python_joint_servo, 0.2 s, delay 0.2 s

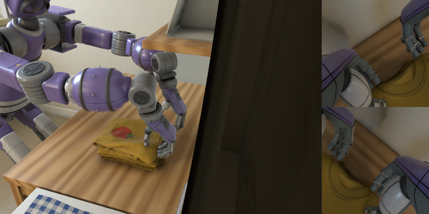R joints 118 16 -75 35 85 -78 2, 684 -131 86, -40 4 -92, 87 33 -36, 30, tips 15 24 124, 21 69 125, 4 69 125, -13 70 122. L joints 118 6 -80 45 76 -74 41, 672 -12 84, -34 -16 -93, -94 4 34, 30, tips 15 -24 125, 21 -69 126, 4 -69 126, -13 -69 122. Torso joints 324. Base. Camera 942 -735 592, -32 81 -49, 92 39 3
right.servo_j([2.063, 0.274, -1.309, 0.607, 1.485, -1.359, 0.034])
right.gripper.move(0.030)
right.move_thumb(0.015, 0.024, 0.124)
right.move_index(0.021, 0.069, 0.125)
right.move_middle(0.004, 0.069, 0.125)
right.move_ring(-0.013, 0.070, 0.122)
left.servo_j([2.066, 0.098, -1.395, 0.781, 1.327, -1.294, 0.717])
left.gripper.move(0.030)
left.move_thumb(0.015, -0.024, 0.125)
left.move_index(0.021, -0.069, 0.126)
left.move_middle(0.004, -0.069, 0.126)
left.move_ring(-0.013, -0.069, 0.122)
torso.move(0.324)
base.move(0.000, 0.000, 0.000)

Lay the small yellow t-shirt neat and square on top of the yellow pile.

right.servo_j([2.046, 0.219, -1.306, 0.497, 1.481, -1.355, -0.021])
left.servo_j([2.036, 0.077, -1.394, 0.739, 1.321, -1.277, 0.697])
left.move_middle(0.004, -0.069, 0.125)
left.move_ring(-0.013, -0.070, 0.122)
